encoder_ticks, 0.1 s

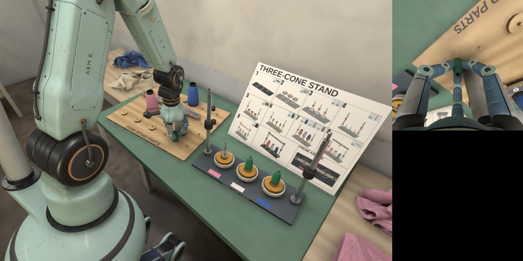R joints -1 14 133 0 23 -19, 319 8 824, 0 0 -100, 94 34 0, 19, tips 0 -16 147, 15 9 147, -16 9 147. Torso joints 210. Base. Camera -157 -409 1397, 62 42 -66, 55 -84 -1
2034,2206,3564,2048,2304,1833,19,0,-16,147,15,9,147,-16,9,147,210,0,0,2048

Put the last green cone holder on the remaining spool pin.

2034,2207,3564,2048,2304,1833,3,0,-11,145,8,5,143,-9,6,143,210,0,0,2048
